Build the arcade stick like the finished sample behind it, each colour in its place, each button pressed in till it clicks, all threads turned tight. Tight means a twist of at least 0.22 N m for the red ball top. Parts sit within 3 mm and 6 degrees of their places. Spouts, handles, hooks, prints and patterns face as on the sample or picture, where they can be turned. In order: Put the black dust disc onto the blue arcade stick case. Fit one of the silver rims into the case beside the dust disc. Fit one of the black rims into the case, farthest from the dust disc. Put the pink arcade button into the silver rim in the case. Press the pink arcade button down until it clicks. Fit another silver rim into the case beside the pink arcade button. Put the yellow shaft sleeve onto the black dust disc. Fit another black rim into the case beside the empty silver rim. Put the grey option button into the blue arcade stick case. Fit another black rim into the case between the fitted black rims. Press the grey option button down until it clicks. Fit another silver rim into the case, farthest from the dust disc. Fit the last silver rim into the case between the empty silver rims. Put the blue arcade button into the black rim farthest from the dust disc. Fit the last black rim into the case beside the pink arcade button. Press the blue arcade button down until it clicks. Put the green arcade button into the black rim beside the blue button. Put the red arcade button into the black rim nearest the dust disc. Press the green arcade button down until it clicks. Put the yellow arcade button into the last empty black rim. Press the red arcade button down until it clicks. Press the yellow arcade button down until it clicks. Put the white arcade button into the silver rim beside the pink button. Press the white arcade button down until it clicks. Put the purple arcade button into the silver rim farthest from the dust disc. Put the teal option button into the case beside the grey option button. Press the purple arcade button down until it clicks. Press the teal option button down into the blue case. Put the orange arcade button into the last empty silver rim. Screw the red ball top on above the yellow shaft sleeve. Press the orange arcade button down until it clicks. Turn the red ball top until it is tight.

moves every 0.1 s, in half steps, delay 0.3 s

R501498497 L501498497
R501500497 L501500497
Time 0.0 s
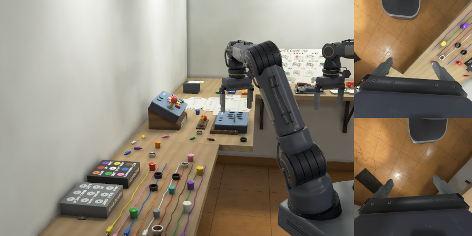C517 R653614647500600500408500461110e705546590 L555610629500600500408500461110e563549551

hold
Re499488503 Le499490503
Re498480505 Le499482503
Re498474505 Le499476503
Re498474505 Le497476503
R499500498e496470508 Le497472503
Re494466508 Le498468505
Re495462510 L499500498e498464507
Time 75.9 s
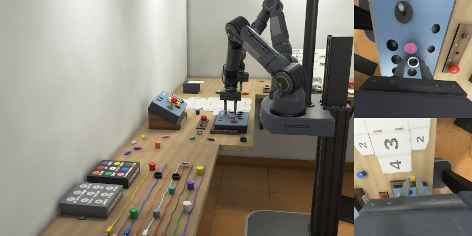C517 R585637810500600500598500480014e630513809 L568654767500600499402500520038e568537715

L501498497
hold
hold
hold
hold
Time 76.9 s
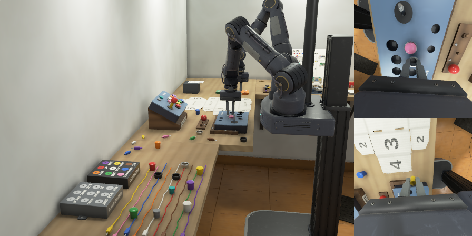C517 R585637810500600500598500480014e629513809 L568654767500600500402500520016e568537715

hold
hold
L501518497
R499498498 L501502497
R497496486500502500500 L499480492e497490484
R496492470 L494456483500500500535e497474467
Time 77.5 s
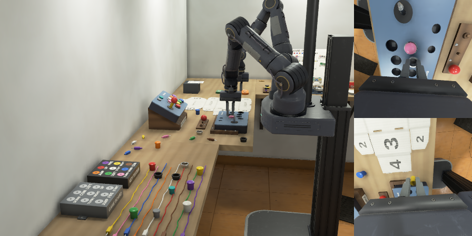C517 R585637809500600500598500480014e629514809 L568655767500600500402500520016e568538715

R491486444 L483454457e494466451
R486484422 L473470429e488468441
R483486407 L465488411e484474434
R481488395 L459494400e481476426
R480490393 L459496400e483480426
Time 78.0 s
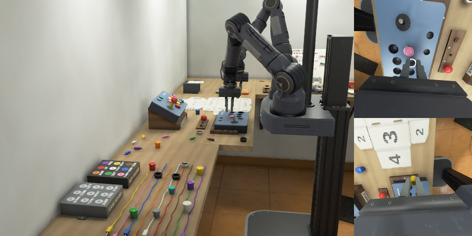C517 R583635802500600500598500479014e629513807 L566648762500600500402500520016e567533709

R479492391500500500500 L458496396e486482422
R480496393 L458496396e490486421
R480500393 L458496396
R479504391 L458498396
R480506393 L458498396
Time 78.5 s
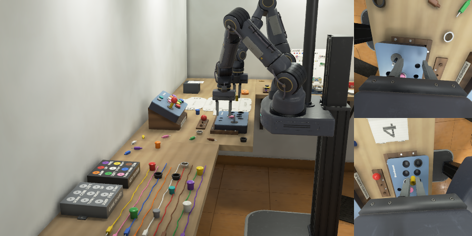C517 R578633776500600501598500479014e620513803 L555647736500600500402500520051e563527690

R480510399 L458498398
R483510408 L458498398
R487510426e448518461 L458500396
R491508448 L458500398
R494506470 L458500396
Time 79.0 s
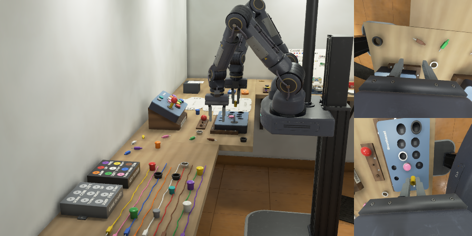C517 R572635748500600501598500479014e601516792 L544646710500600500402500520051e562524669

R497502486 L458502398
L458502398
L459502400
L457504399
L457506399
